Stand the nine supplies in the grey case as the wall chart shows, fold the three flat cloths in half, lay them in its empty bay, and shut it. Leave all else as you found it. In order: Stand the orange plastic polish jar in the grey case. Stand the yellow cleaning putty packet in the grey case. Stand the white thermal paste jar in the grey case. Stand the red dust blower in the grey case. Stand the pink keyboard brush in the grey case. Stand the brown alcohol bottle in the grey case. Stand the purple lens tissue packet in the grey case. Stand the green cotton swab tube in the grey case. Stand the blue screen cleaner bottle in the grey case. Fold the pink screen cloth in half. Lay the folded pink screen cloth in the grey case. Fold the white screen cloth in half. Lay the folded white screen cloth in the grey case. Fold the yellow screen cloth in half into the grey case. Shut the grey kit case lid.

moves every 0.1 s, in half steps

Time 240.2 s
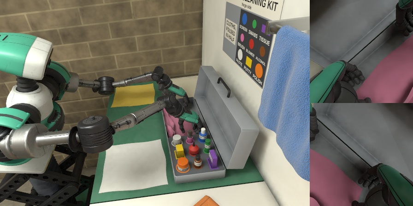C534 R524672444498600502598501520040t515519624i521574626m504574625r488575621l472577609e444607376 L517672493496600498400497505040t515481624i521426625m504426625r488425621l472423609e418645524

R504516499 L502516499
hold
Rl500499500
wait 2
Rl499500500
hold
R499502498
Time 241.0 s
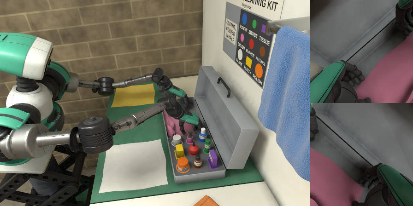C534 R525673444499600502598501519040t515519624i521574626m504574625r488575621l473577609e444608376 L517673493497600497400497505040t515481624i521426625m504426625r488425621l472423609e417646524

Rl498500500
hold
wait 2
R500504500 L499504498
R500506500 L499506498
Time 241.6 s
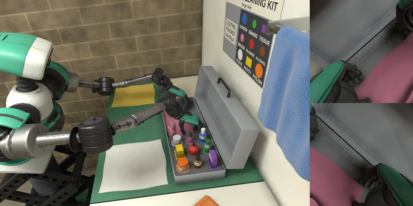C534 R525673444499600502598501520040t515519624i521574626m504574625r488575621l473577609e444609376 L517674493497600497400497505040t515481624i521426625m504426625r488425621l472423609e417646524

L499508498
R499504498l498499500 L500508500
R499504498 L500510500
R499506498
